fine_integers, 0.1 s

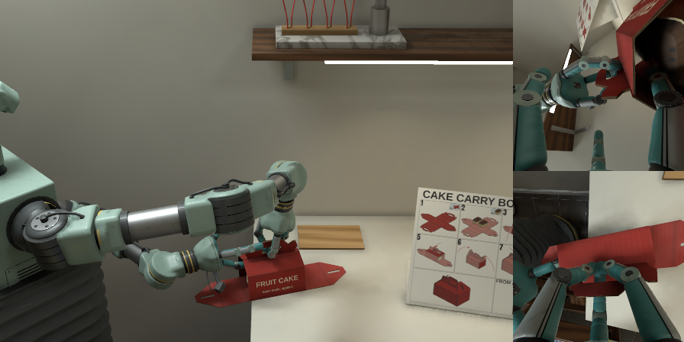R 571 -327 101, -7 18 -98, 32 -93 -19, 0, tips 0 -9 146, 6 -2 144, -5 6 146. L 530 -297 138, 89 -42 15, 17 2 -98, 142, tips 0 82 147, 71 -41 146, -72 -41 146. Base. Camera -426 -1299 1102, 61 63 -48, 71 -70 0
57141,-32669,10131,-29149,-4848,597,0,0,-909,14640,619,-209,14424,-529,590,14616,52956,-29692,13800,-8044,14115,-15441,14210,0,8153,14693,7099,-4117,14632,-7152,-4116,14642,0,0,0

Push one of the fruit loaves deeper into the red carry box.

57170,-32697,10075,-29146,-4860,596,2182,0,1293,13238,-1883,-1110,12530,1865,-1120,12518,52671,-29607,13584,-8124,14195,-15449,14189,0,8639,14438,7124,-4139,14619,-7054,-4089,14596,0,-6,-2
